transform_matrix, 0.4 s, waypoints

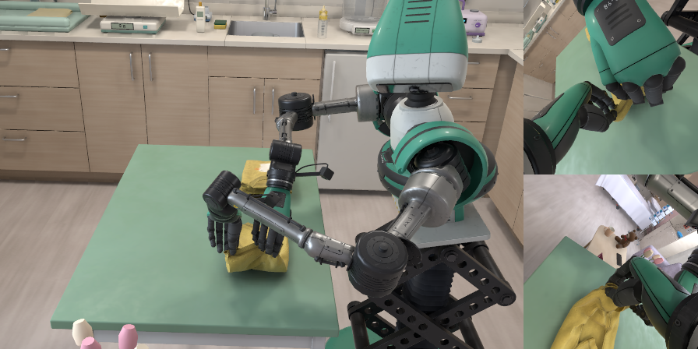R 408 227 101, 10 3 -99, 12 99 4, 0, tips 14 44 122, 17 57 126, 4 52 124, -13 48 122, -27 50 110. L 507 231 96, 0 9 -100, -1 100 9, 0, tips 18 -46 121, 21 -61 126, 4 -56 124, -12 -53 122, -28 -55 109. Base. Camera 439 1315 850, 0 -89 -46, -100 -2 3
right matrix: -0.988 0.122 0.096 0.408 0.125 0.992 0.033 0.227 -0.091 0.044 -0.995 0.101; gripper: 0.000; thumb: 0.014 0.044 0.122; index: 0.017 0.057 0.126; middle: 0.004 0.052 0.124; ring: -0.013 0.048 0.122; little: -0.027 0.050 0.110
left matrix: -1.000 -0.006 0.000 0.507 -0.006 0.996 0.088 0.231 -0.001 0.088 -0.996 0.096; gripper: 0.000; thumb: 0.018 -0.046 0.121; index: 0.021 -0.061 0.126; middle: 0.004 -0.056 0.124; ring: -0.012 -0.053 0.122; little: -0.028 -0.055 0.109
base: 0.000 0.000 0.000

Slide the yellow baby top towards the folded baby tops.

right matrix: -0.991 0.117 0.070 0.404 0.125 0.986 0.114 0.184 -0.055 0.121 -0.991 0.120; thumb: 0.019 0.067 0.111; index: 0.020 0.036 0.118; middle: 0.005 0.046 0.121; ring: -0.012 0.048 0.122; little: -0.027 0.049 0.110
left matrix: -1.000 -0.006 -0.002 0.503 -0.006 0.988 0.154 0.188 0.001 0.154 -0.988 0.116; thumb: 0.019 -0.065 0.111; index: 0.020 -0.043 0.118; middle: 0.005 -0.050 0.121; little: -0.027 -0.055 0.109
